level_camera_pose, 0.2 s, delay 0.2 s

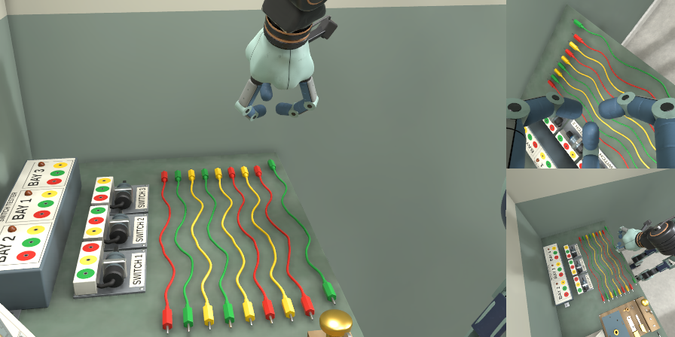R 24 276 811, -12 85 52, 20 53 -82, 20, tips 0 -18 132, 16 9 132, -15 9 133. Base. Camera 483, 0 42 91, 100 0 0
R506569453488585552520553418020t500500500i500500500m500500500 B500500500

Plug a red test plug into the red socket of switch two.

B607473471
